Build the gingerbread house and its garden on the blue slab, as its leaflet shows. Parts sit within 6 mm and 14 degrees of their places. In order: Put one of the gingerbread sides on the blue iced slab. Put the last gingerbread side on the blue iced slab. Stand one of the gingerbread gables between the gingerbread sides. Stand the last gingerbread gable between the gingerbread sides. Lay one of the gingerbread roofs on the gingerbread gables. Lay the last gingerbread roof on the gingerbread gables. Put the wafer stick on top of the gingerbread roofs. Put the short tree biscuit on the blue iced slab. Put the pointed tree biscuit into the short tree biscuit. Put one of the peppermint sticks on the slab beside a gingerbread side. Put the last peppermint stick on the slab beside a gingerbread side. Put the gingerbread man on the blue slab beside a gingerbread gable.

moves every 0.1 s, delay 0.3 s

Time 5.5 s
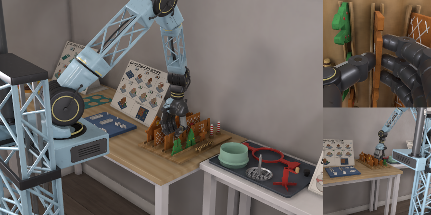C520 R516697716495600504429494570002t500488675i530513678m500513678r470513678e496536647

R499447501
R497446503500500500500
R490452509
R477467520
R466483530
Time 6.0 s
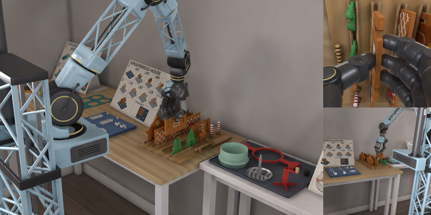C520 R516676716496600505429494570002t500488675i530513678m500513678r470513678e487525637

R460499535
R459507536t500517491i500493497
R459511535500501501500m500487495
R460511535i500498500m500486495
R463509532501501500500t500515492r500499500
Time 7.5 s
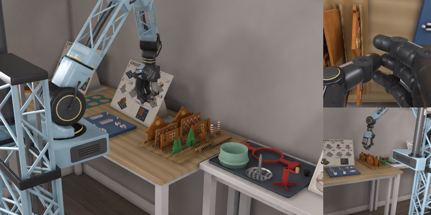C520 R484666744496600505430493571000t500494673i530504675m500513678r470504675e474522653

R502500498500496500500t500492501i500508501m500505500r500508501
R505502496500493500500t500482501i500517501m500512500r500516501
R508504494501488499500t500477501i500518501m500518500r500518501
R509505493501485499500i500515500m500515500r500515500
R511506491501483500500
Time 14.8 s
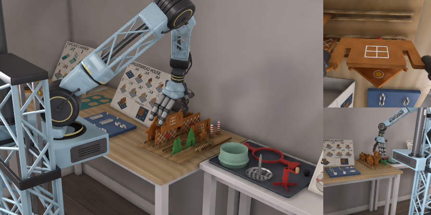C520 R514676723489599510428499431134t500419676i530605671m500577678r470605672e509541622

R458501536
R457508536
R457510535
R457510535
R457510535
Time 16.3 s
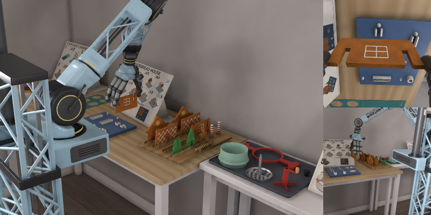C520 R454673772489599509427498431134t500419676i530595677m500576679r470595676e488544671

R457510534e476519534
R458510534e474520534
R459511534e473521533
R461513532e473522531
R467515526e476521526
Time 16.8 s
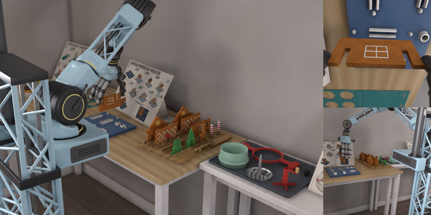C520 R431679791489599509427498432134t500419676i530595677m500576679r470595676e476553691

R479516517501500499500e484517518
R490514508
R497507503
R500502500
hold
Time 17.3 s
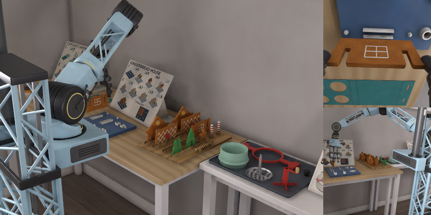C520 R413687805490599508427498432134t500419676i530595677m500576679r470595676e463565706

hold
R500504498
R499509496
R499512495
R500511496
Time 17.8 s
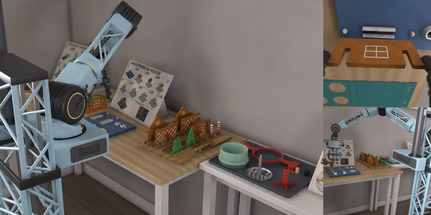C520 R412689806490599509427499432134t500419676i530595677m500576679r470595676e463566707

R500509498
R500507499
R500507500
R500507499
R500506500
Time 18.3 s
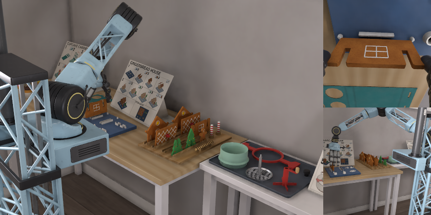C520 R412694805490599509427499432134t500419676i530595677m500576679r470595676e463568707

R500505500
hold
R500501499
hold
hold
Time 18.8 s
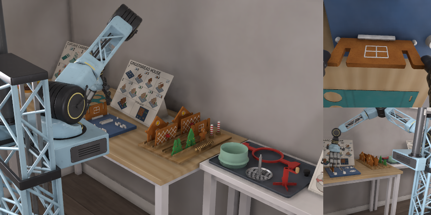C520 R412698805490599509427499432134t500419676i530595677m500576679r470595676e463570709

Rt500512502m500482502
R500500500t500504501m500494501
Rt500499500m500501500
hold
Rt500499500
Rm500500501
Rt500497501m500503501
Rt500493501i500510495m500509500r500510495
Rt500492500i500517491m500511499r500519489
Ri500519489r500520488
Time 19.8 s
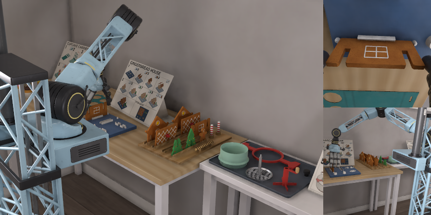C520 R412698805490599509427499432139t500416676i530595677m500579679r470595676e463570709

Ri500516489r500518488
Ri500512491r500511492
Ri500510492r500508494
hold
Ri500503497r500503498
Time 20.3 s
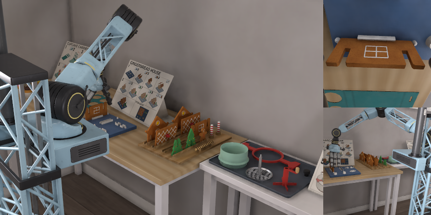C520 R412698805490599509427499432152t500408676i530616664m500591678r470618662e463570709

hold
R500498500
R500494500i500504497r500502498
R500489499
R500484499i500503497
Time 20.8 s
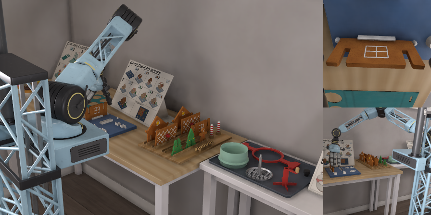C520 R412698805490599509427499432152t500408676i530622660m500591678r470623659e463570709

R500480500i500501499
R500481500
R500486500
hold
R501498500
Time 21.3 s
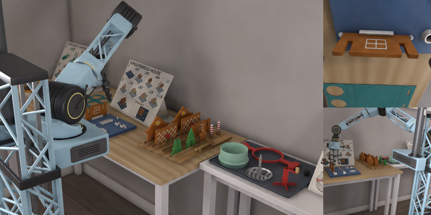C520 R411691805490599509427499432152t500408676i530625657m500591678r470623659e463566707

hold
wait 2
Ri500495504r500498502
Ri500484512r500490508
Ri500474517r500480514
Ri500472517r500473516
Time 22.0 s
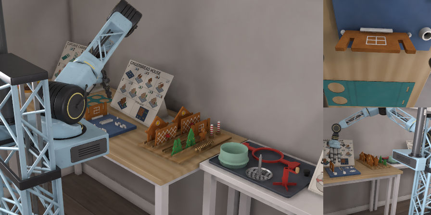C520 R412688805490599509427499432152t500408676i530625657m500591678r470623659e463564706

Ri500480511r500481510
Rr500492503
Rr500501498
Rr500501498
R501499499t500502500i500498500m500498500r500502496
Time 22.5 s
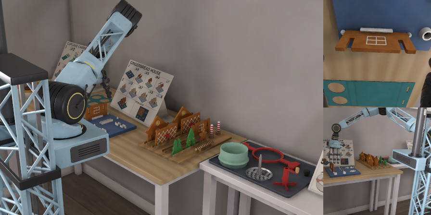C520 R412688805490599509427499432152t500408676i530595676m500591678r470591680e463564706

R508498497500502501500t500505500i500494500m500494500r500500496
R518497493500506501500t500508500i500492500m500491500r500496496
R532495487499510501500t500509499i500490499m500490500r500494497
R542494482498513501500t500510500i500490500m500490500r500492499
R550494481498515501500t500509500i500490500m500490500r500491500
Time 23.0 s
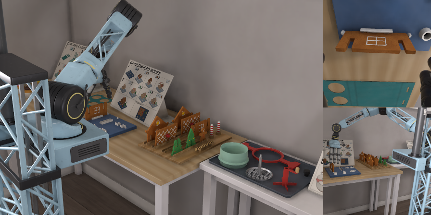C520 R413688804490599509426499433152t500410676i530588679m500588678r470584681e463564705

R552494480498516501500t500508500i500490500m500490500r500490500
R552494479498516500500t500506500i500489500m500489500r500490500
R552494479498517500500t500506500i500489500m500489500r500489500
R552494479498517501500t500507500i500489500m500489500r500489500
R552494479498516501500t500508499i500489500m500489500r500489500e520491477
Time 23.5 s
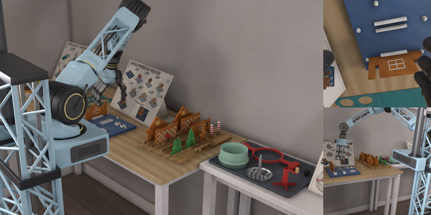C520 R432685797490599510414496450127t500423677i530573678m500573678r470574679e473556695

R552495479498516501500t500508499i500489500m500489500r500489500e519492477
R552494479498516501500t500509499i500489500m500488500r500489500e517492478
R552494479498516500500t500509500i500489500m500488500r500489500e515493479
R552494479498516500500t500510500i500488500m500488500r500489500
R552494480498517501500t500511500i500488500m500489500r500488500
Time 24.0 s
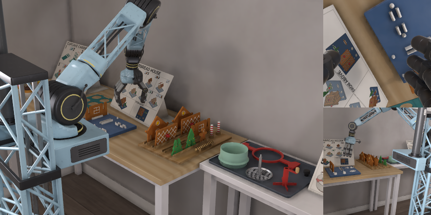C520 R462682785492599509402494481097t500434676i530555678m500554678r470556678e483550682

R553494480498517501500t500510500i500488500m500489500r500488500
R552494479498516501500t500510500i500488500m500488500r500488500
R552494479498516500500t500511500i500488500m500488500r500488500
R552494479498516500500t500512500i500489500m500489500r500488500
R552494480498517500500t500512500i500494500m500495500r500494500
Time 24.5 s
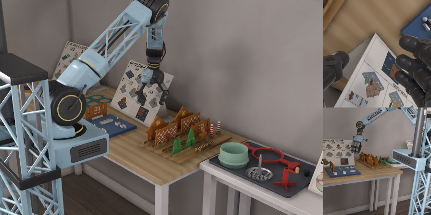C520 R490679774493599509401492512066t500448676i530538678m500537678r470538678e491547671

R552494480498517501500t500512500i500496500m500496500r500495500
R552494479498516501500t500512500
R552495479498516500500t500512500
R552496480498516500500t500503499i500497499m500497499r500497499
R549501481498516500500t500501500i500499500m500500499r500500499
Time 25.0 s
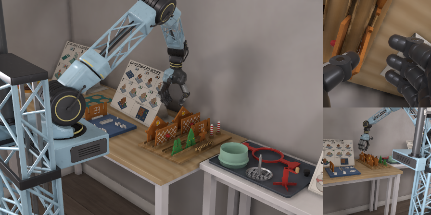C520 R518676763494600507409492542038t500463676i530524678m500524678r470525678e497546662

R545509482498514500500t500503500m500501500
R533522487499511500500t500504499i500499500m500499500r500499500
R521532492499507500500t500508497i500496498m500496499r500496499
R509531496t500502500i500501499m500500501r500500501
R502523499i500502500
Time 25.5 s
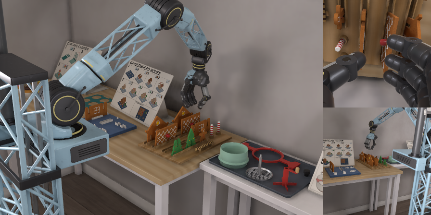C520 R544676753495600505425492566027t500472676i530522678m500522677r470522678e503550658

R499511500m500502501r500502501
Rm500501500
hold
hold
hold
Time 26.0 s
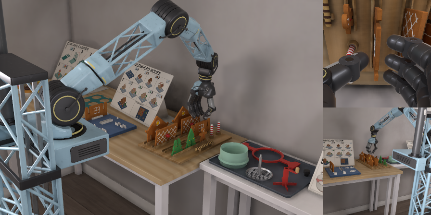C520 R550689750495600505429493570023t500475675i530522678m500522678r470522678e508558660

R499507501
R498513502501499499500
R498519502
R499519501
R500518499
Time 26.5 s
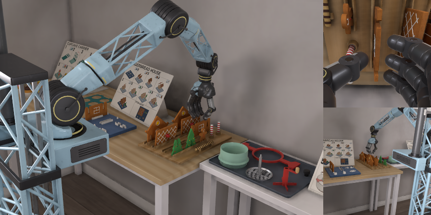C520 R550689751495600505429493570024t500475676i530522678m500522678r470522678e508558661

R500515500
R500508500
hold
hold
hold
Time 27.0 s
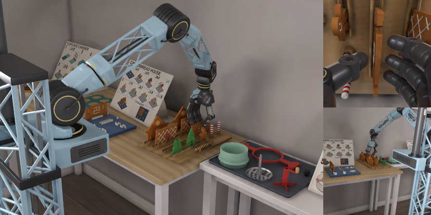C520 R549699751496600505429493570024t500475676i530522678m500522678r470522678e509563663

hold
Rt500503501i500497501m500496500r500496500
Rt500504501i500496501m500494500r500494500
Rt500505500i500495500
Rt500506500i500494500m500494500r500494500
Rt500506500i500494500m500494500r500494500
Rt500506500i500494500m500494500r500494500
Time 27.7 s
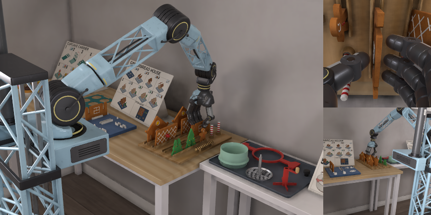C520 R549700751496600506429493570017t500478676i530520679m500518678r470518678e509563663

Rt500506500i500494500m500494500r500494500
Rt500501499i500494499m500499499r500499499
Rt500503499i500499499m500498499r500498499
Rt500512495i500495497m500494497r500494497
Rt500521491i500492496m500489496r500489496
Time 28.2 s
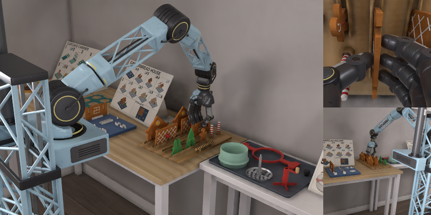C520 R549699751496600506429493570005t500484677i530512679m500512679r470512679e509563663

Rt500526487i500487495m500486494r500485494
R500496500m500486494
R500489500
R500477500
R500466499
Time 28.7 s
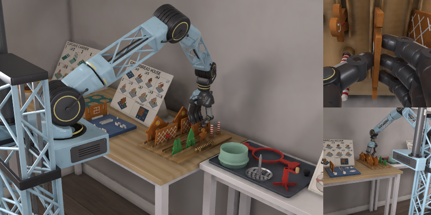C520 R549700751496600505429493570002t500486676i530511678m500511678r470511678e509563663

R500456499
R500448500
R498445501e489476488
R493445502e488476489
R480456506
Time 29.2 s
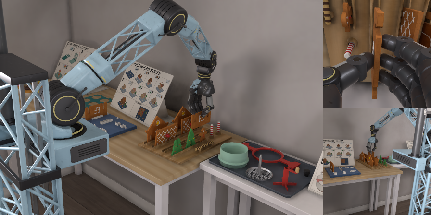C520 R549683751496600506429493570002t500486676i530511678m500511678r470511678e506555660

R463473512499501501500
R451492516499501501500
R447504517
R447508516
R447509516500501500500
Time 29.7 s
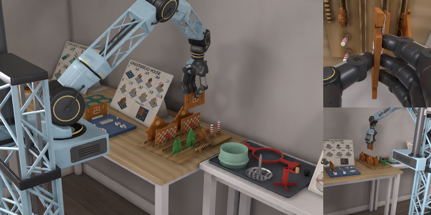C520 R538662754496600505429493570002t500486676i530511678m500511678r470510678e498543656

R447509516
R446510516
R447510516501500501500
R447510516
R447509516500501501500
